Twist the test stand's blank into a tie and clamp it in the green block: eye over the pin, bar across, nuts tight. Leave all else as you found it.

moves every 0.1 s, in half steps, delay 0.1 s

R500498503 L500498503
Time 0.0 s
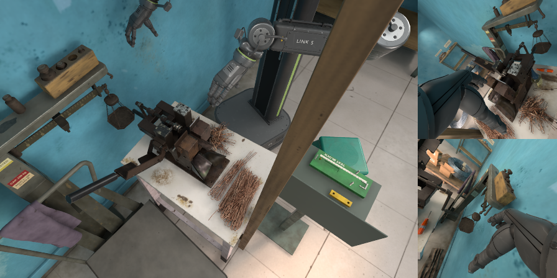C560 R434656454500600500415500447081t513490603i518589604m503590605r489590602l476588586e476631537 L506649381500600500585500553081t513510603i518411604m503411605r489410602l476412586e601605387

E510498
E534494
E564489
E582486
E579487
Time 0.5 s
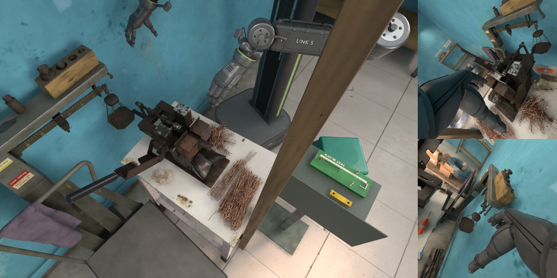C560 R434656454500600500415500447081t513490603i518589604m503590605r489590602l476588586e476631537 L506649381500600500585500553081t513510603i518411604m503411605r489410602l476412586e601605387

L502498503 E555491
R502500503
hold
hold
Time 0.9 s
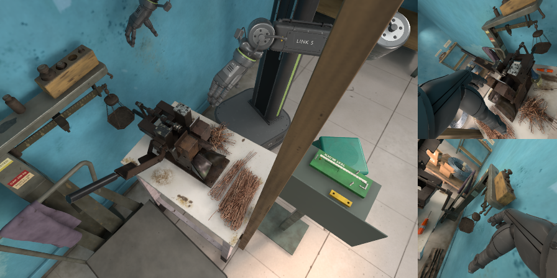C560 R434656454500600500415500447081t513490603i518589604m503590605r489590602l476588586e476631537 L506649381500600500585500553081t513510603i518411604m503411605r489410602l476412586e601605387

hold
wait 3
Li499500500m500506500r500501500
Li498500500m500528495r500517501l501507503
Li496500500m501547477r501544490l503531505
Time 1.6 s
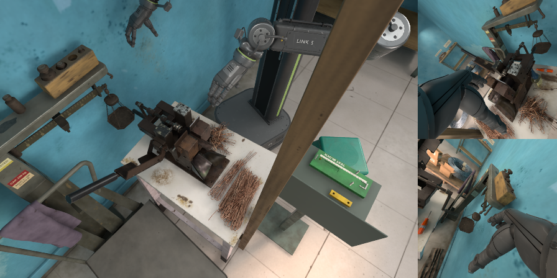C560 R434657454500600500415500447081t513490603i518589604m503590605r489590602l476588586e476631537 L506649381500600500585500553081t513510603i517411604m503420605r489414603l477414587e601605387

Li496500500m502543464r502553464l506551488
Lm503524467r502537457l505546464
Lr501513466l505522461
Lm500502493
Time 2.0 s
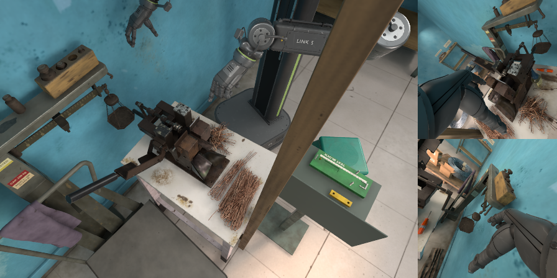C560 R434657454500600500415500447081t513490603i518589604m503590605r489590602l476588586e476631537 L506649381500600500585500553060t513511603i513412604m505463568r491467561l483468559e601605387

Lm500500495l500500494
L501492497t500498501i500503501r500499498l500500497
L501464475t500492501i500508499
L503436452t500490498i500512493
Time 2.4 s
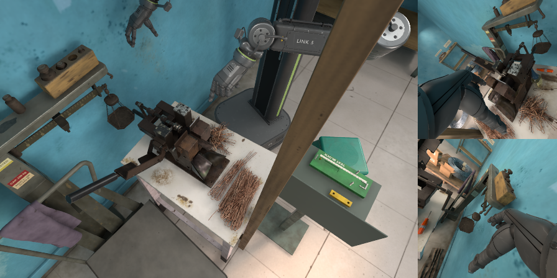C560 R434657454500600500415500447081t513490603i518589604m503590605r489590602l476588586e476631537 L506648380500600500585500553056t513509604i513416605m505463563r491466556l482467550e601605386

L502438454t500488494i500512489
L503460474i500510488
Li500510492
Li501510496
